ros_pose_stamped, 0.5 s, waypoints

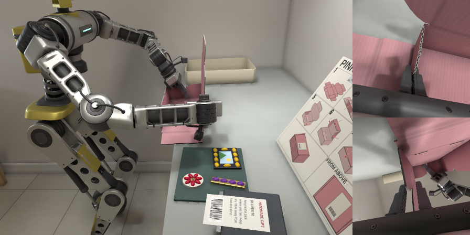R 534 -126 856, 0 95 -31, -100 0 1, 22. L 467 120 803, 55 0 -83, 0 -100 0, 3. Base. Camera 511 -977 1230, -8 89 -44, 100 6 -6
right_pose: {position: {x: 0.5337, y: -0.1261, z: 0.8563}, orientation: {x: -0.570, y: 0.577, z: 0.416, w: 0.412}}
right_gripper: {position: 0.0215}
left_pose: {position: {x: 0.4666, y: 0.1204, z: 0.8031}, orientation: {x: 0.957, y: 0.001, z: 0.290, w: 0.001}}
left_gripper: {position: 0.0025}
base: {forward: 0.0000, left: 0.0000, turn_left: 0.000}

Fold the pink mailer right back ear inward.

right_pose: {position: {x: 0.5487, y: -0.2028, z: 0.8728}, orientation: {x: -0.760, y: 0.406, z: 0.243, w: 0.445}}
right_gripper: {position: 0.0077}
left_pose: {position: {x: 0.4658, y: 0.1205, z: 0.8006}, orientation: {x: 0.958, y: 0.001, z: 0.286, w: -0.001}}
left_gripper: {position: 0.0003}
base: {forward: -0.0002, left: 0.0000, turn_left: 0.000}
